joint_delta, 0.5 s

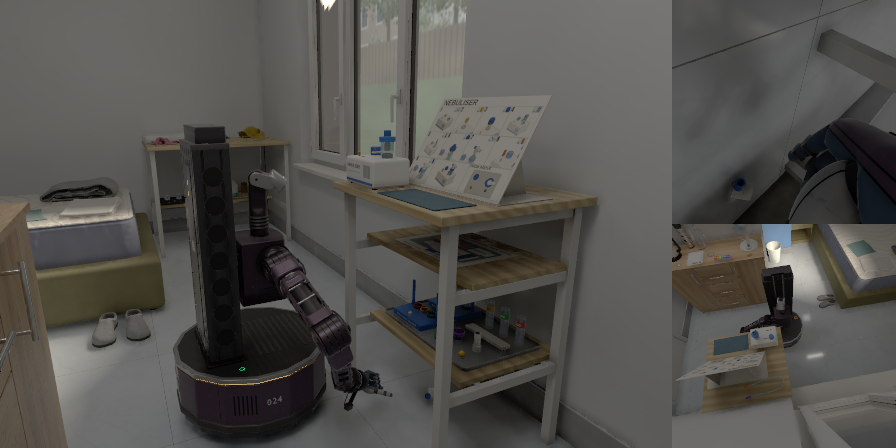R joints 18 76 -87 109 108 36 -139, 358 -311 116, 86 -34 -37, 21 91 -36, 60, tips 12 -10 103, 12 89 104, 5 37 62, -8 34 55, -18 33 50. Torso joints 33. Base. Camera -343 -1458 1024, 41 88 -25, 91 -42 -1

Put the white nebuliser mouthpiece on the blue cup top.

R529420517405512458500476t500518501i500484501m501500501r500500501l500500500
